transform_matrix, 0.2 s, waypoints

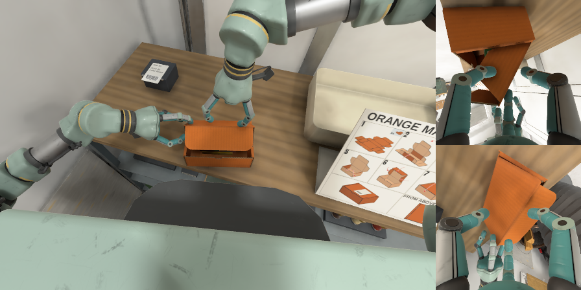R 434 16 1061, 4 11 -99, -100 1 -4, 76, tips 0 -46 146, 40 23 147, -40 24 146. L 434 148 985, 38 -75 -54, 82 54 -17, 50, tips 0 33 147, 29 -16 147, -28 -16 146. Base. Head 5 60. Camera 93 8 1477, 50 5 -87, 9 -100 0
right matrix: -0.009 -0.999 0.044 0.434 -0.994 0.014 0.111 0.016 -0.111 -0.043 -0.993 1.061; gripper: 0.076; thumb: 0.000 -0.046 0.146; index: 0.040 0.023 0.147; middle: -0.040 0.024 0.146
left matrix: -0.424 0.822 0.380 0.434 0.379 0.542 -0.750 0.148 -0.823 -0.174 -0.541 0.985; gripper: 0.050; thumb: 0.000 0.033 0.147; index: 0.029 -0.016 0.147; middle: -0.028 -0.016 0.146
base: 0.000 0.000 0.000
head: 0.094 1.044

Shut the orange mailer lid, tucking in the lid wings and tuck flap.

right matrix: 0.044 -0.998 0.049 0.422 -0.999 -0.043 0.017 0.033 -0.015 -0.049 -0.999 1.051; middle: -0.041 0.024 0.146
left matrix: -0.423 0.822 0.380 0.434 0.379 0.542 -0.750 0.147 -0.823 -0.173 -0.541 0.985; index: 0.029 -0.017 0.147; middle: -0.027 -0.016 0.147
